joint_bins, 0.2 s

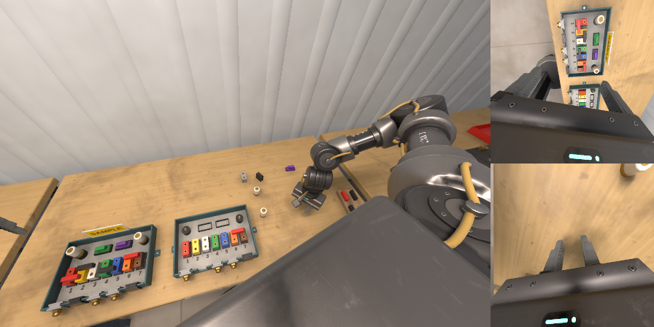R joints 79 67 -123 124 -54 -26 26, 303 -411 86, 0 1 -100, 92 40 0, 32. L joints 132 52 -128 124 -74 19 -147, 430 369 373, 0 0 -100, 84 -54 0, 110. Torso joints 913. Base. Head -28 49. Camera 119 -38 756, 58 -31 -75, -48 -88 0

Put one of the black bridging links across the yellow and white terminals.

130 154 127 115 136 140 66 73 128 128 128 128 128 128 129 255 128 128 128 128 128 128
